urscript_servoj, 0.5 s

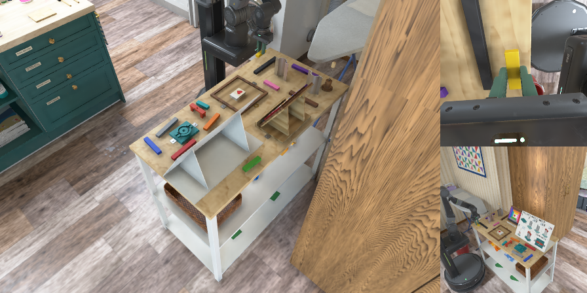R joints 10 14 118 0 47 80, 333 -112 898, 0 0 -100, -100 -1 0, 21. Torso joints 393. Base. Camera 1234 -1354 1949, -45 44 -78, 73 68 -4
servoj([0.1682, 0.2475, 2.0674, 0.0040, 0.8255, 1.3943])
rq_move(207)
set_torso([0.393])
set_base([0.000, 0.000, 0.0000])

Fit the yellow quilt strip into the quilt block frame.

servoj([0.4162, 0.3846, 1.8127, 0.0011, 0.9459, 1.1487])
rq_move(221)
